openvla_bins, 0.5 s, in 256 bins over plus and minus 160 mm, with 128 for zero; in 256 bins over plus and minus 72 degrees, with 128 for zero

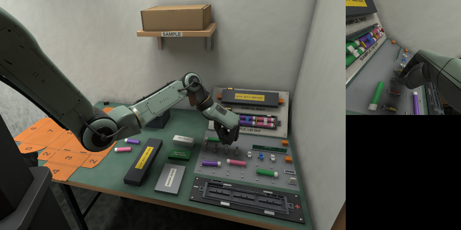R 203 98 840, 13 86 49, 90 11 -42, 0, tips 20 47 149, 22 65 150, 8 52 82, -13 49 73. Base. Camera 578, -6 -86 -51

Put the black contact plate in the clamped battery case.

92 149 59 128 129 128 0 128 128 128 128 128 128 128 129 126 128 128 128 128 128 128
